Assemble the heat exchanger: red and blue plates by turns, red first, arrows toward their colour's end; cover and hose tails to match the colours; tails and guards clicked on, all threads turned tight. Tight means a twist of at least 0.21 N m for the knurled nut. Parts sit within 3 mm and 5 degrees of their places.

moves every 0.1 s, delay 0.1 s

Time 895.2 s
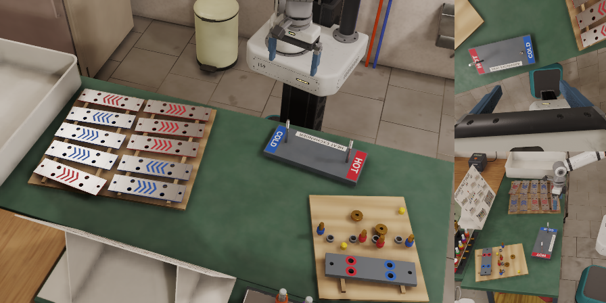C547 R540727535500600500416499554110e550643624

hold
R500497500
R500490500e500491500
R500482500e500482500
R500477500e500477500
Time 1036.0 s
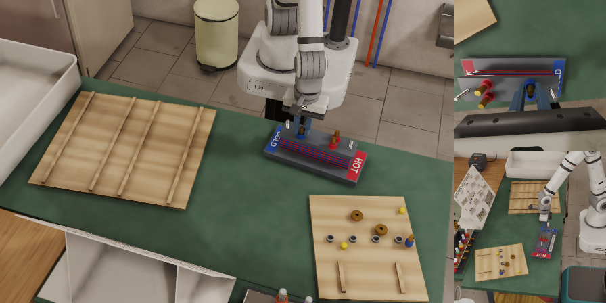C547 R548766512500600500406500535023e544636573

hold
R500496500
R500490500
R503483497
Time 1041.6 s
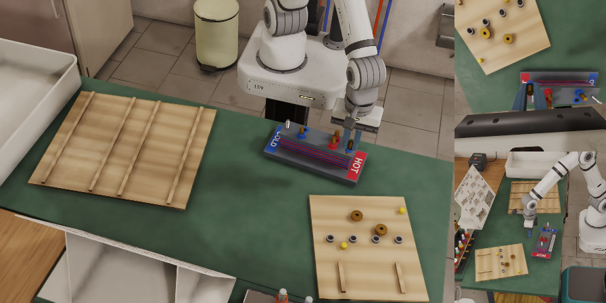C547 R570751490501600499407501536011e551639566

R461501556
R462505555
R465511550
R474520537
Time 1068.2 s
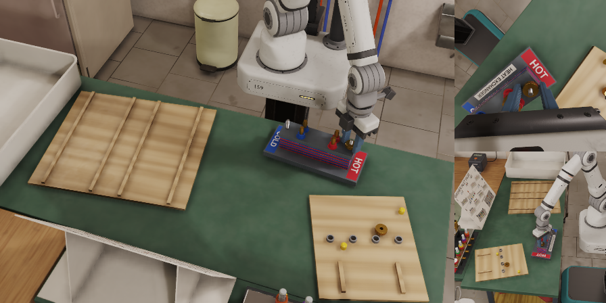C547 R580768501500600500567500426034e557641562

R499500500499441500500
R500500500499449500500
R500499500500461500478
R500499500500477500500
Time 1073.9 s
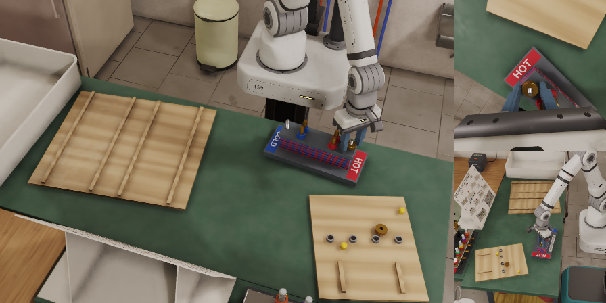C547 R580768501500600500417500443034e557641562

R500500500500440501500
R500499500499439500500
R500499500500440500500
R500500500500440500500
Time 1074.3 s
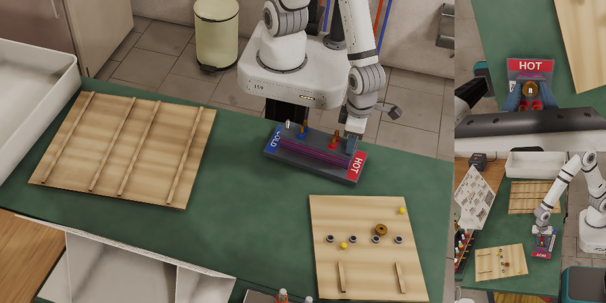C547 R580768501500600500499500400034e557641562

R500500500500440500500
R500500500499440500500
R500500500499440500500
R500500500500440500500
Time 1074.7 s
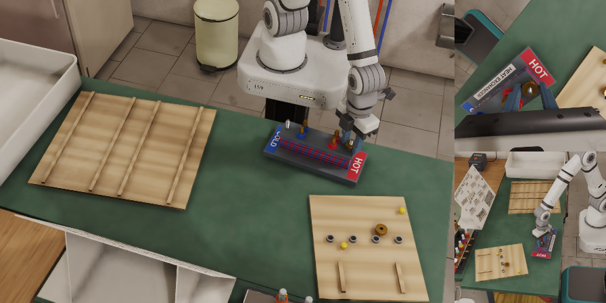C547 R580768501500600500575500434034e557641562

R500500500500441500500
R500499500500449500500
R500499500500460500478
R500500500500477500500
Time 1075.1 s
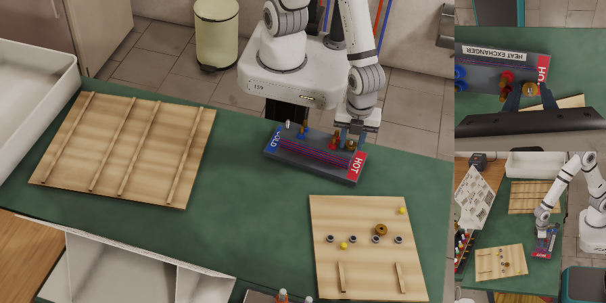C547 R580768501500600500599500489034e557641562

R500500500
hold
hold
hold
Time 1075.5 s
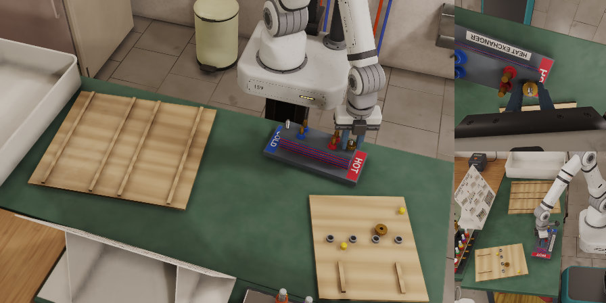C547 R580768501500600500600500497026e557641561

R500499500499502500500
R500499500500514500500
R500500500500529500500
R500500500500544500500
R500500500500554500500
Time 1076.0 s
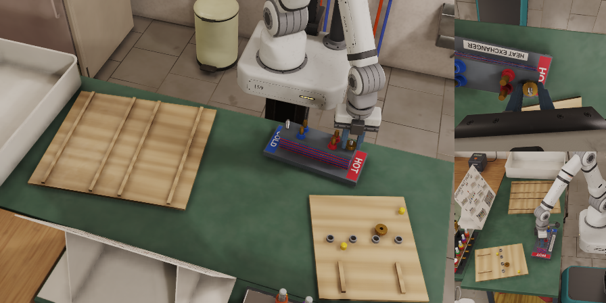C547 R580768501500600500595500470026e557641561

R501500500500559500500
R501500500500560500500
R501500500500560500500
R501500500500560500500
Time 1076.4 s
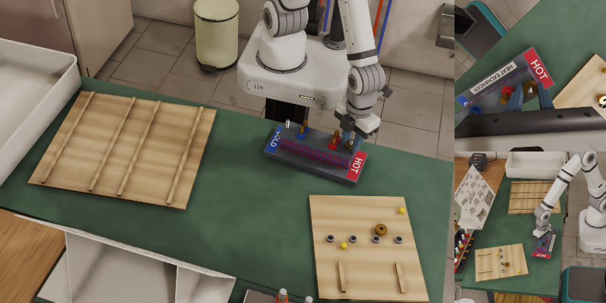C547 R580768501500600500542500409026e557641562

R501500499500561499500
R501500499500561499500
R501500499500560499500
R501500499500560499500
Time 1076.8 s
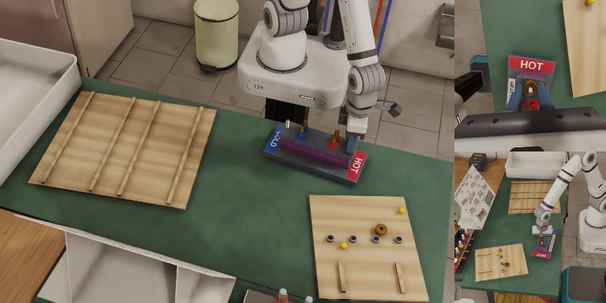C547 R580768501500600500459500409026e557641562

R501500499500560499500
R501500499500560499500
R501500499500560499500
R501500498500560499500
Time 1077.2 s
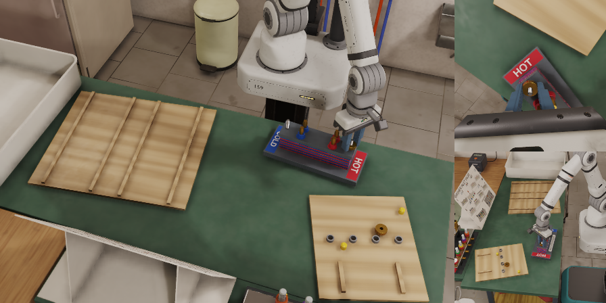C547 R580768501499600500404499471026e558641562

R501500498500560499500
R500500498500560499500
R500500498500560499500
R500500498500561499500
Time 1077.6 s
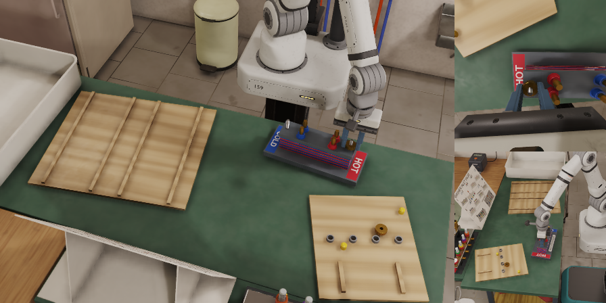C547 R580768501499600501421499562026e558642561

R500500499499561499500
R500500499499560500500
R500500499500560500500
R500500499500560500500
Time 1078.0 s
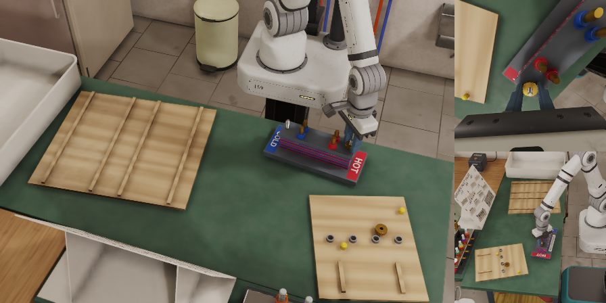C547 R580768501500600501484499599026e558642561

R500500499500560500500
R500500499500559500500
R500500499500551500500
R500500500500540500510
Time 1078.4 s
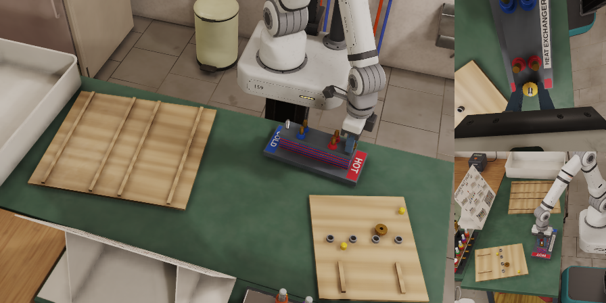C547 R580768501500600500563500578026e557642561

R500500500500523500509
hold
hold
hold
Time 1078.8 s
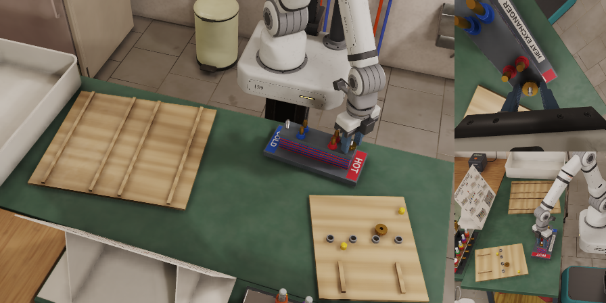C547 R580768501500600500582500557035e557642561

hold
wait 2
R500500500500486500500
R500500500500470500500
R500499500499455500500
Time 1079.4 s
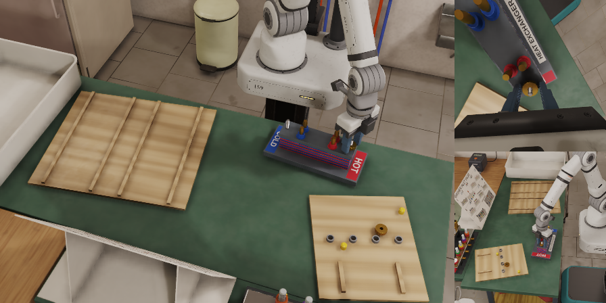C547 R580768501500600500563500577035e557642561

R500499500499446500500
R500500500500441500500
R500500500500440500500
R500500500500440500500
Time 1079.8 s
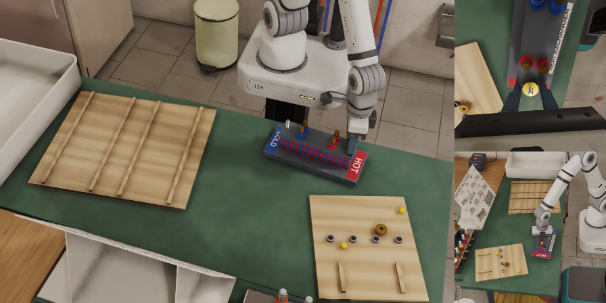C547 R580768501500600500496500600035e557641561

R499500501500440500500
R500500500500440500500
R500500500500440500500
R500500500499440500500
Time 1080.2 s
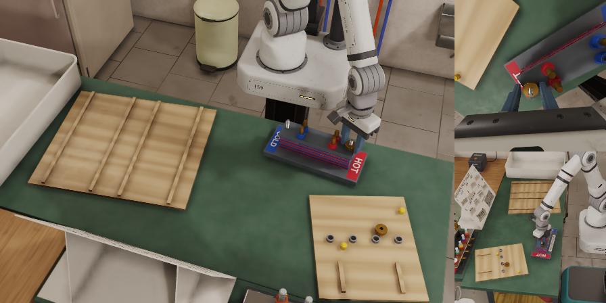C547 R580768501500600500416500554035e557642561

R500500500499440500500
R500499500500440501500
R500499500500440501500
R500500500500440500500
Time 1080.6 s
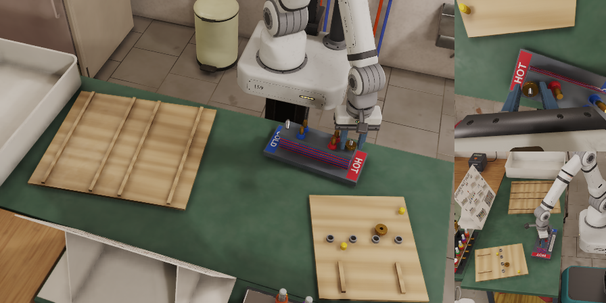C547 R580768501500600500402500483035e557641561

R500500500500440500500
R500500500500440500500
R500500500499440500500
R500500500499440500500
